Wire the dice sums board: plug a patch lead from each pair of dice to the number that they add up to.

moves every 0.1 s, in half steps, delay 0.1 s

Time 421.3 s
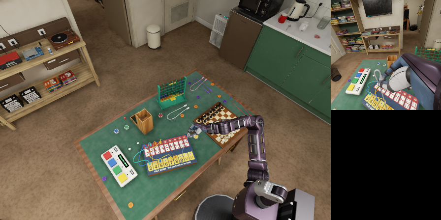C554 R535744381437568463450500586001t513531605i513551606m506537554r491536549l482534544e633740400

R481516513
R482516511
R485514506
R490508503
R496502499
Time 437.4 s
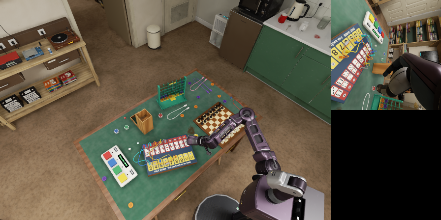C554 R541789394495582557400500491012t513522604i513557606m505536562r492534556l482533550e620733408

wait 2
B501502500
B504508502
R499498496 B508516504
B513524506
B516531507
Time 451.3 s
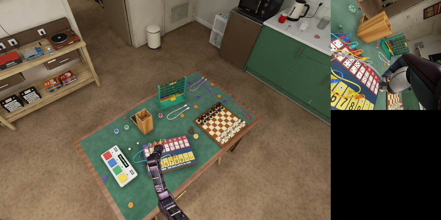C554 R491806383538591518486487598001t510528605i513547606m505538553r492535547l482535542e502801296

R455426518509524535500e409422500
R457444518509522535500e427428499
R459458517509522535500
R459470517509522535500
R461474517509524535500
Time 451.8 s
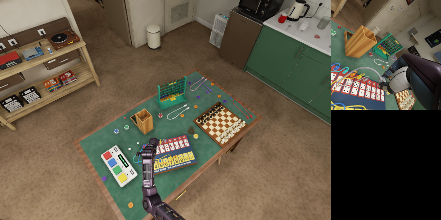C554 R479792388514597520509479597001t510528605i513547606m505538553r492535547l482535542e481784296

R461474517509524535500
R460474515509524535500
R462478514510522537500
R466488513510522537500
R473506509509522535500
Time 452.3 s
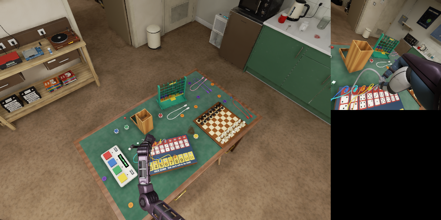C554 R469787392490596526534479591001t510528605i513547606m505538553r492535547l482535542e477776297

R485532504509524535500
R492554500509524535500
R499570496509524535500
R503578495509522535500
R505584495510522537500
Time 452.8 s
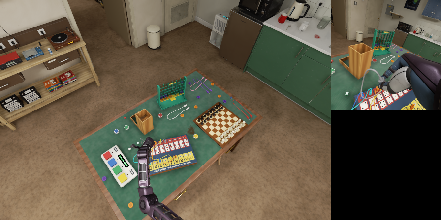C554 R465797394469588537557486581001t510528605i513547606m505538553r492535547l482535542e477780294

R505584497509524535500
R503586495509524535500
R503586495509524535500
R503586495509522535500
R506580492509524533500
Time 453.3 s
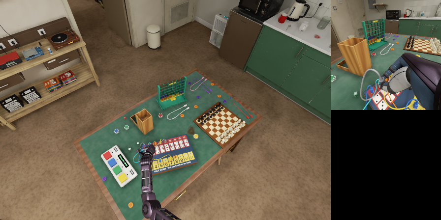C554 R465818394454573550573499568001t510528605i513547606m505538553r492535547l482535542e481790289

R513574486507530527500
R519564478505536519500
R526550474503540510500
R533540468501542504500
R536538463501540502500
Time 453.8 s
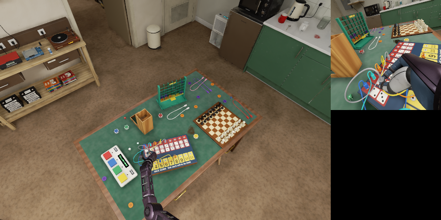C554 R469834391458563566588510546001t510528605i513547606m505538553r492535547l482535542e483794286

R534538458500534500500
R529538455500526500500
R527538455500520500500
R524536456500518500500
R521530463500514500500
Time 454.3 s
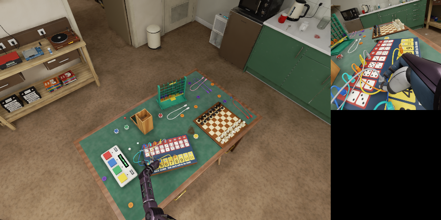C554 R477843381475563574596510524001t510528605i513547606m505538553r492535547l482535542e485799281

R512518476500508500500
hold
hold
hold
hold
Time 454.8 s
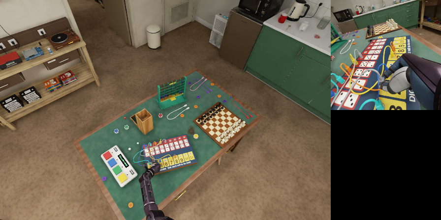C554 R479846378479563575598510519001t510528605i513547606m505538553r492535547l482535542e486801278

R504506501500502500500
R506512500
R505512495
R500504484
R495500474
R497498472
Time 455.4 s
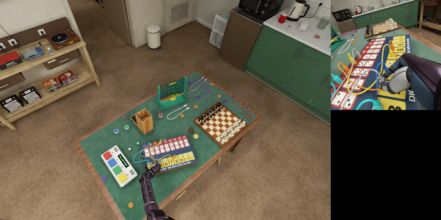C554 R480848377479563575598510519001t510528605i513546606m505538553r492535547l482535542e487802278

R497498472
R499498471
R499498471
R499498471e503512474
R499498480e510512483
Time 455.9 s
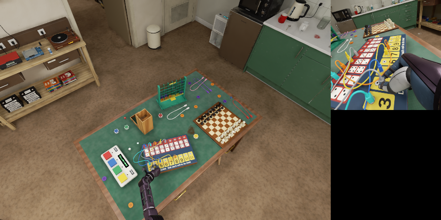C554 R479848371479563575598510519001t510528605i513546606m505538553r492535547l482535542e486803271

R499496490e512510493
R502494508e513506511
R504494522
R506496531
R505496534
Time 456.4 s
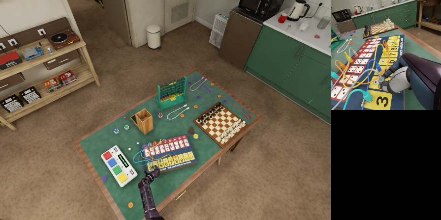C554 R479848370479563575598510518001t510528605i513546606m505538553r492535547l482535542e488805271

R505496534
R503498532
R501496520
R502498508
hold
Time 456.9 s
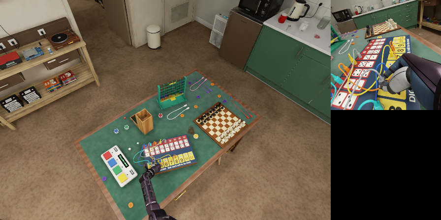C554 R480848378479563575598510518001t510528605i513546606m505538553r492535547l482535542e489803280

R501498498
hold
R501490498
R501476496
R502474499
R505486509
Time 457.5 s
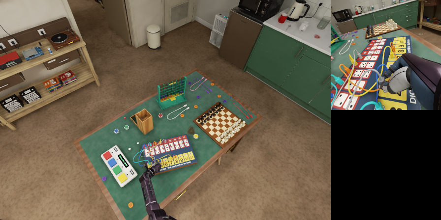C554 R480846378479563575598510518001t510528605i513546606m505538553r492535547l482535542e489803279

R506502513
R505514509
R500518500
R497516490
R491512484
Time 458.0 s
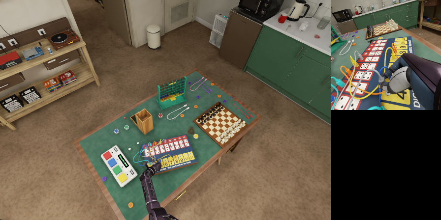C554 R480847380479563575598510518001t510528605i513546606m505538553r492535547l482535542e490803281

R490506480
R488504478
R488500478
R486500477
R486498477
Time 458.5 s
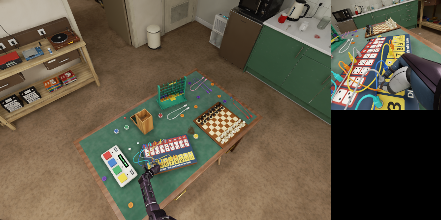C554 R478848376479563575598510518001t510528605i513546606m505538553r492535547l482535542e489804278

R486498477
R486498477
R485500475t502518494r499501500
R485498475
hold
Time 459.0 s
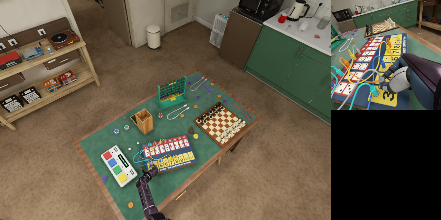C554 R474848371479563575598510519001t510528605i513546606m505538553r492536547l482535542e488804274

R504498499
R514498513t505518494
R520498521
R521496523
R519496524t506518494i503482493
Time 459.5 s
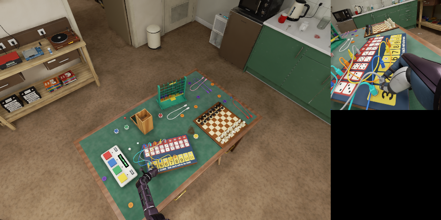C554 R475848372479563575598510518001t508528605i513546606m505538553r491536547l482535542e488804274

R519496526
R519496526
R516496521
Rt507518494
hold
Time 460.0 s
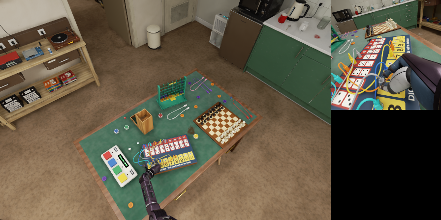C554 R480848378479563575598510518001t508528605i516546606m505538553r491536547l482535542e490804279

hold
hold
R497494490t508518494
R493490483
R491480484
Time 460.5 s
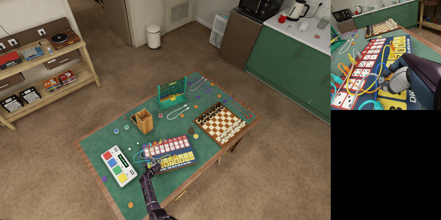C554 R480848378479563575598510518001t509528605i516546606m505538553r491536547l482535542e490804279

R494474487
R499466496
R502466499e483490492
R506470509
R510476514
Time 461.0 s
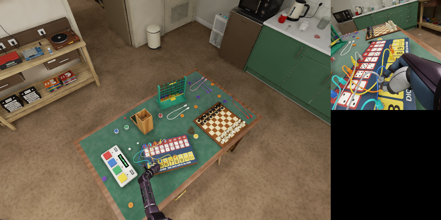C554 R478841376479563575598511519001t510528605i516546606m505538553r491536547l482535542e486802275

R509484512t508519494
hold
hold
hold
hold
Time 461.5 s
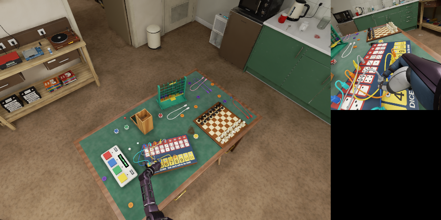C554 R480839378479563575598510519002t513527605i516546606m505538553r491536547l482535542e486802277

hold
Rt503518494i501484494
Rt502515495i500487495
Rt502514496i500488496
Rt501513496i501490497
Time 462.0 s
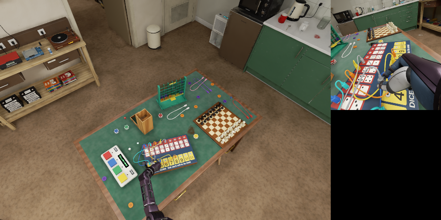C554 R480839378479563575598510518002t514527605i514546606m505538553r491536547l482535542e486802277

Rt500512497i501492498l500500501
Rm500500501r500499501
Rt500511497m500500502l501499502
Ri501492498r500499502
hold
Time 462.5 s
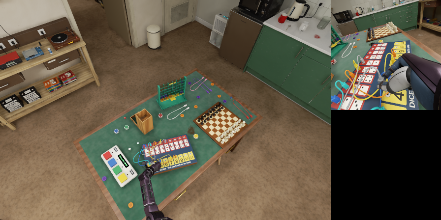C554 R480839378479563575598510518003t513526606i513546606m505538554r491535548l481535543e486802277

Rt500510497m500499501l500500501
Rm500499501r500500501
hold
Rm500500501
Rt501514496i502488496
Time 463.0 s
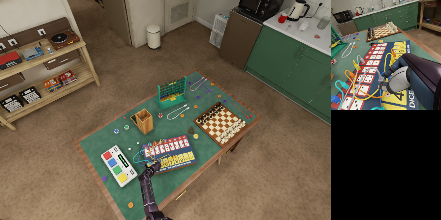C554 R480839378479563575598510518002t512527605i513547606m505537556r491535550l482534545e486802277

Rt501519494i503483494m500500499r500500499
Ri503482493r500501498l500500499
Rm500500498l500500498
Rt503518494m500501498r500501498l500501498
Rt505518494
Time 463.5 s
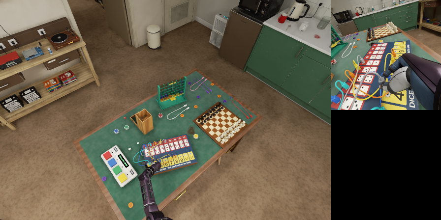C554 R480839378479563575598510518000t509528605i516546606m505537555r491536549l481534544e486802277

hold
Rt508517494m500500499r500500499
R499498498499500498500
R501494498498494492500
R501492496496488485500t509517494i500482492
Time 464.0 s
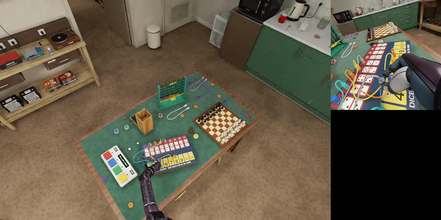C554 R480839378479563575598510518000t508529604i517546606m505538553r491536547l481535543e486802277

R502492493492482477500
R500494494489478474500
R500496494488474470500t508518494i502482493
R500496494488474470500
R500496492489474468500
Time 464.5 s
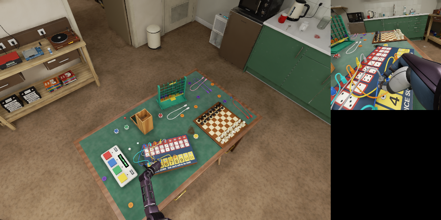C554 R480838377481573566593492535001t514528605i514547606m505538553r491536547l481535543e487803275

R500496492490476470500t502518494
R500498492488476470500t500518494
R500498494488476470500
R500496494488474470500
R500498492488474470500
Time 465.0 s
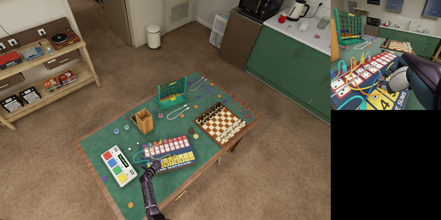C554 R480838375488582556582476552001t514528605i514547607m505538553r491536547l481535543e488805273

R500498492488474470500
R500496492489474468500
R500496494489474468500
R500498494488476470500t501518494
R500498494488476470500
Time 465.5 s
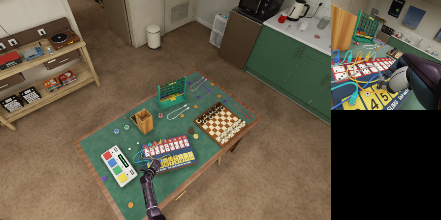C554 R480838374499589546560464571001t513528605i514547607m505538553r491536547l481535543e490806272

R498498492488476470500
R498498492490474470500
R498498492488474470500
R500498492488474470500t501518494
R500498492487474468500
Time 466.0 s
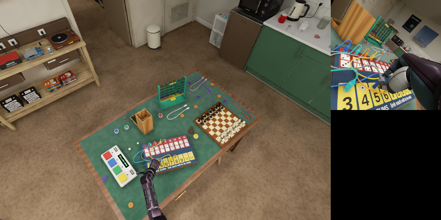C554 R480838372513591539534459585001t512528605i514547607m505538553r491536547l481535543e491807271

R500500492488476470500
R500498492488476470500e501502498
R497498490488474470500
R497498490489474468500
R497500490490474470500
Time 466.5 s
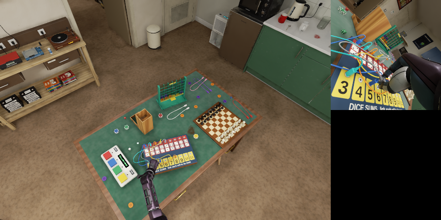C554 R481838370529590533505464593001t510528605i514547607m505538553r491536547l481535543e492808271

R500500492488476470500
R500500492488474470500
R500498492487474468500
R499500490488474470500
R499500490488476470500
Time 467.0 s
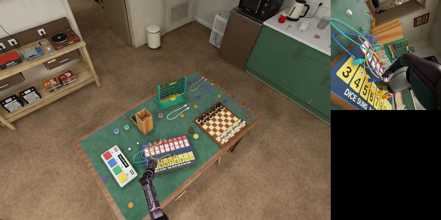C554 R481838369544583533477475594001t510528605i514547607m505538553r491536547l481535543e495810271

R499502490488476470500
R500504492488476470500
R500516492488476470500
R500534492488478472500
R498558494493484483500
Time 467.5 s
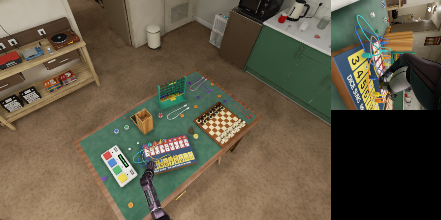C554 R481839367557574535454493589001t510528605i514547607m505538553r491536547l481535543e497811272

R499574496
R501568498t505518494
R501548498500500500500t504514496i502486495
R499522498t501505499i500495499
R499508496t500499500i500501500
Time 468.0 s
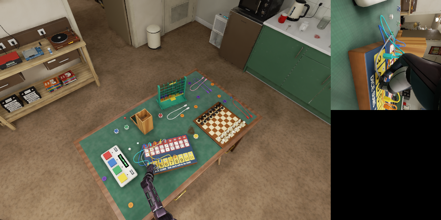C554 R481853367561570537448500586001t510528605i515547607m505538553r491536547l481535543e501812274

Rt500497500i499503500
Rt500496499i499505500
Rt502489499i499517498m500499504r500499504l501498502
Rt503489499i498519497m500499506r500499503l500499502
Rt503495500i499509498m500499505r500498505l501498505
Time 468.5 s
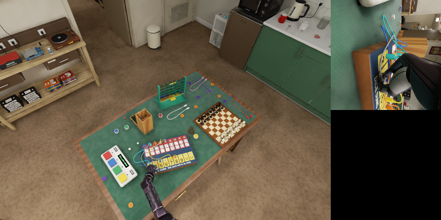C554 R481854367561570537448500585009t510522605i514551607m505537554r491536548l481535543e501812274

Rt501502500i499501500m500500505r500500503l500499503
Ri500496501m500500504r500501503l500500501
Rt500503500m500500502r500500502l500500501
Rm500500502r500500502l501499502
R499494498r500499502l501500503
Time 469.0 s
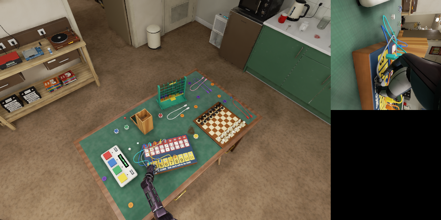C554 R481854367561570537448500585016t512519604i513559606m505536561r492535554l482533547e501812274

R499468496t501505499i501494499m500501500r500499501
R497442495t500503500i500498500m500501500r500499501
R493428489t500505499i500495499
R493434488t500499500i499501500m500500501
R495456489t500499500
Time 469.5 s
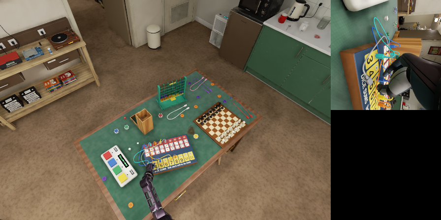C554 R480844365560571537448500585010t513523604i513555605m505537562r492534555l482533550e499812272

hold
R499496498
hold
R499498498
R506510500500496500500
R516528504499488502500
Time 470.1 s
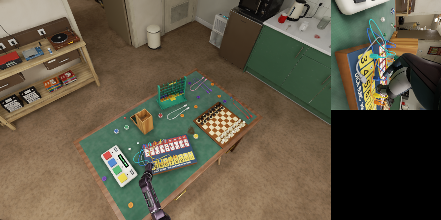C554 R479840365561570537448500585012t512522604i513556605m505537563r492534555l482533550e498812271

R520548507499482502500
R518556504499484502500
R510554499499492502500
R504544499
R500530500
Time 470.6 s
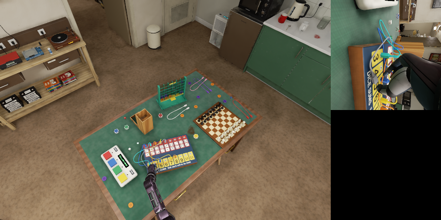C554 R482852366556572542440500580012t512522604i513556605m505537563r492534555l482533550e505815271

hold
hold
hold
Rt500504500i500496500
hold
Ri500495500
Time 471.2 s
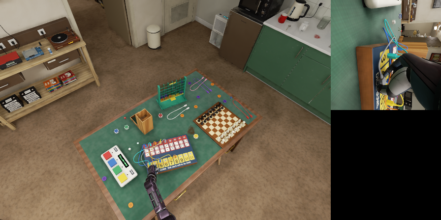C554 R482855366555572542440500580011t513523604i512556605m505537563r492534555l482533550e505814272

Rt500503500i501495500
Rt500503500i501495500
Rt500503500i501495500
Rt500501500i500498500
Rt500503499i500495498m500500499
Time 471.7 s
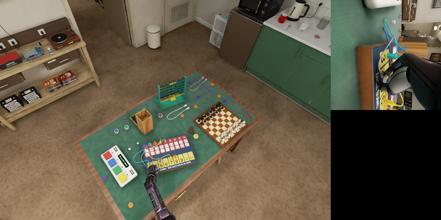C554 R482855366555572542440500580003t513527604i513550606m505537563r492534555l482533550e505814272

Rt501508497i501491496m500500497r500500498l500500498
Rt501510497i502490496
Rt501505499i501495499m500500497r500500497
Rm500500497l500500498
Rr500500498
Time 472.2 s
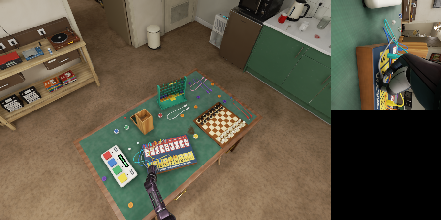C554 R482855366555572542440500580002t513528604i514548605m505537560r492534553l482533548e505814272

Rm500500497r500500498l500500498
hold
R499496498
R499472498m500500499r500501499l500501499
R499446498501500502500
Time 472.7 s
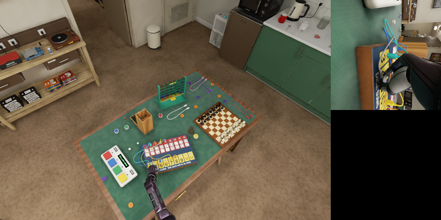C554 R482853366555572542440500580003t513527604i514548606m505537556r492534551l482534546e505814271

R499424502502504508500
R496420507502510516500
R493432514502518524500
R491448519502522531500
R489458520504524532500
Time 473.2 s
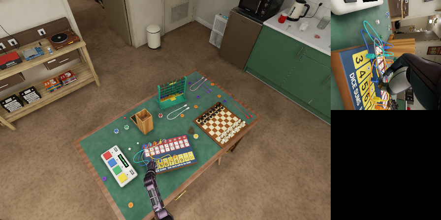C554 R481838369548579538448491585003t513527604i514548606m505537555r492534550l482534545e500812272

R491460519505524534500
R491460519505522534500e466478511
R491460519503522534500
R491460519503524534500
R491462519504524532500
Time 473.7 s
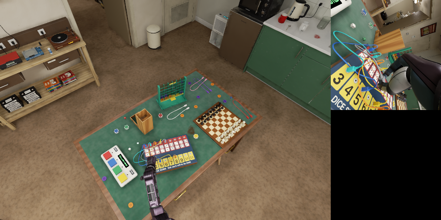C554 R478829374531590532471477593003t513527604i514548606m505537555r492534550l482534545e492807275

R493462519504524532500
R490462517505522534500
R490462517503522534500
R491466519503522534500
R489470522503524534500
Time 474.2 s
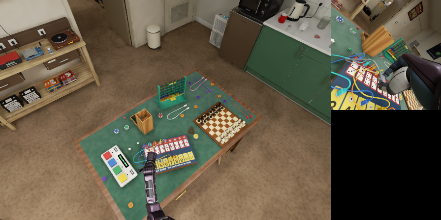C554 R475821378511595531496470595003t513527604i514548606m505537555r492534550l482534545e486801279

R489476522505524534500
R487480522505524534500
R487484522505522534500
R488486524503522534500
R487488522503522534500
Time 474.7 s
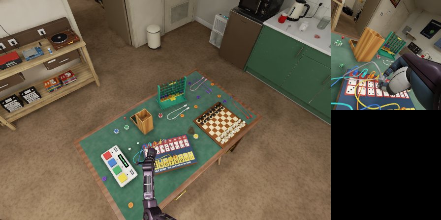C554 R471817384492594533521469593003t513527604i514548606m505537555r492534550l482534545e482796282

R485486523503524534500
R485486523505524534500
R485486523505524534500
R487488522505524534500
R489494520503522534500
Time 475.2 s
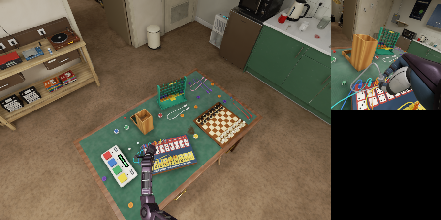C554 R467814390473588539546476585003t513527604i514548606m505537555r492534550l482534545e479790285

R490500517503522534500
R493512512503522534500
R497524505503524532500
R500538500504524532500
R505544495504526530500
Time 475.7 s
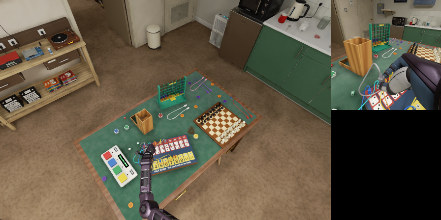C554 R465816394458577548567490574003t513527604i514548606m505537555r492534550l482534545e478787288

R513546486502530524500
R521544480503536518500
R528540474502540508500
R532536471501540504500
R534534464500538500500t501506498r500501499
